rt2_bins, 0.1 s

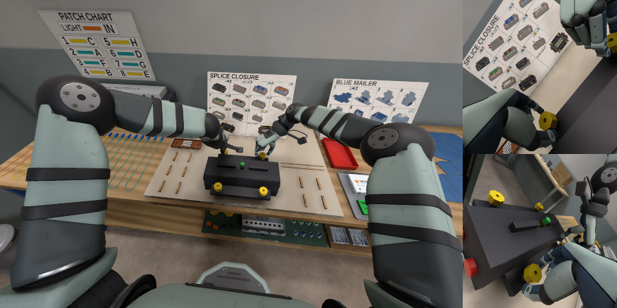R 564 -79 101, -1 -1 -100, -31 95 0, 20, tips 13 17 104, 12 63 105, 6 36 61, -8 34 54. L 564 83 102, 1 0 -100, -100 3 -1, 20, tips 13 -17 104, 12 -62 105, 6 -37 59, -9 -34 52. Base. Head 6 49. Camera 133 8 586, 65 7 -75, 10 -99 0

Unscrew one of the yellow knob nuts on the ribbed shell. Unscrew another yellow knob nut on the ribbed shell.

0 128 128 128 128 128 91 190 128 128 128 128 128 128 128 128 128 128 128 129 128 129 128 128 127 90 191 128 128 128 128 128 128 128 128 128 128 128 128 128 128 128 128 128
